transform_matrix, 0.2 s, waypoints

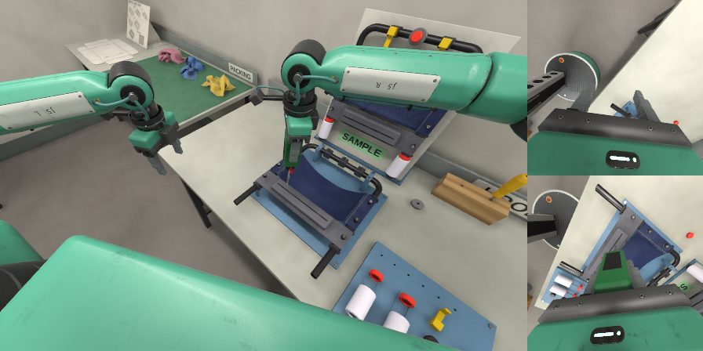R 516 47 1086, 0 -1 -100, 96 27 0, 42. L 431 369 1050, 0 0 -100, 100 -1 0, 72. Base. Head 15 51. Camera 129 22 1451, 61 16 -78, 26 -97 0
right matrix: -0.275 0.962 0.000 0.516 0.962 0.274 -0.010 0.047 -0.010 -0.003 -1.000 1.086; gripper: 0.042
left matrix: 0.009 1.000 0.000 0.431 1.000 -0.009 0.004 0.369 0.004 0.000 -1.000 1.050; gripper: 0.072
base: 0.000 0.000 0.000
head: 0.262 0.885

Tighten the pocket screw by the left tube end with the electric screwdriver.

right matrix: -0.274 0.962 0.003 0.541 0.962 0.274 -0.010 0.089 -0.010 0.000 -1.000 1.087; gripper: 0.032
left matrix: 0.006 1.000 0.004 0.431 1.000 -0.006 0.004 0.368 0.004 0.004 -1.000 1.050
